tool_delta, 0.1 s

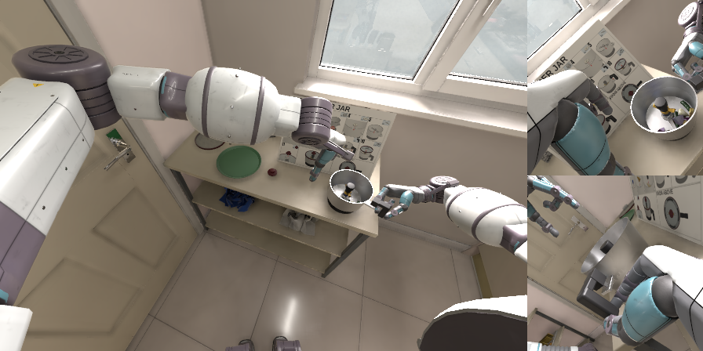R 439 649 350, -68 22 -70, -70 9 71, 3, tips 23 42 153, 24 76 154, 9 56 79. L 196 482 431, 0 100 0, -66 0 -75, 67, tips 21 2 154, 21 -118 154, 9 -54 93. Base. Camera 1523, 0 78 63, 100 0 0

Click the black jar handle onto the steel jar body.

R497501501499503497497t503525491i504474490m500500500 L500500500500500500499t500499500i500501501m500500500 B500500500
